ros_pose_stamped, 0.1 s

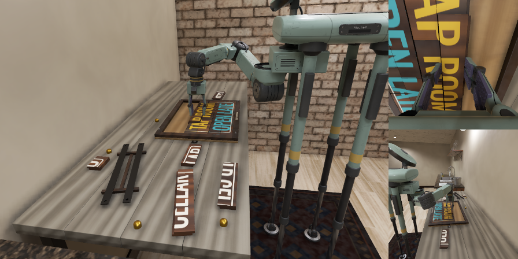R 549 9 42, 0 0 -100, 100 0 0, 48. Base. Camera 334 1127 479, 19 -89 -42, -98 -19 -4
pose: {position: {x: 0.5486, y: 0.0086, z: 0.0422}, orientation: {x: -0.707, y: -0.707, z: 0.000, w: 0.002}}
gripper: {position: 0.0481}
base: {forward: 0.0000, left: 0.0000, turn_left: 0.000}

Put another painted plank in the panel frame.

pose: {position: {x: 0.5476, y: 0.0087, z: 0.0412}, orientation: {x: -0.707, y: -0.707, z: -0.001, w: 0.002}}
gripper: {position: 0.0381}
base: {forward: -0.0001, left: -0.0002, turn_left: 0.000}
